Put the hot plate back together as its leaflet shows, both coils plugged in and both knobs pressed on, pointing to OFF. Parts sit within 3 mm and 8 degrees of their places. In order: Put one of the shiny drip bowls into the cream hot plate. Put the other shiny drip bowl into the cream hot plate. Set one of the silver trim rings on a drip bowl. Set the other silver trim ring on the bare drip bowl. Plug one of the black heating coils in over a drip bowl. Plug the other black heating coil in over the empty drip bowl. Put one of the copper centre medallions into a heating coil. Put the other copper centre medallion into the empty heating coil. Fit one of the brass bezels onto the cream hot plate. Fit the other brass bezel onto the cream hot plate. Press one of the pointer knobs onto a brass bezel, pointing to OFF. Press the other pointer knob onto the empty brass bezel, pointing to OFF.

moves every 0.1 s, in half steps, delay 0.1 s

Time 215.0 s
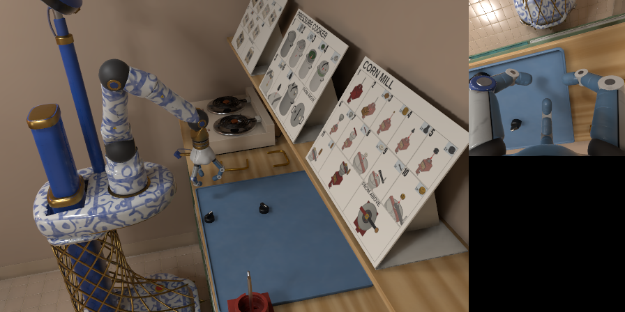C531 R454742603500600501550499586051t500466634i529517634m471516634e397626579

R513514387497472499500e482532430
R512516390497474499500
R512520397497478499500
R511522420497488499500
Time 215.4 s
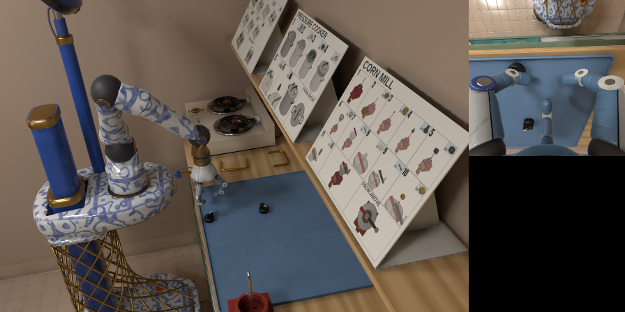C531 R456745583500600501534499594051t500466634i529517634m471516634e394631568

R510520447
R506512474
R503504491
hold
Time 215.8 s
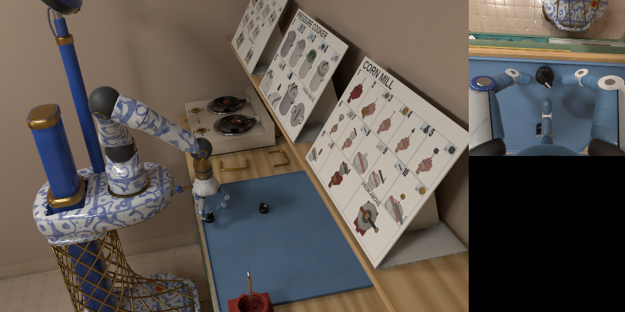C531 R457749571500600501529499596051t500466634i529517634m471516634e394636561

hold
R501510494
R500522490
R499530491
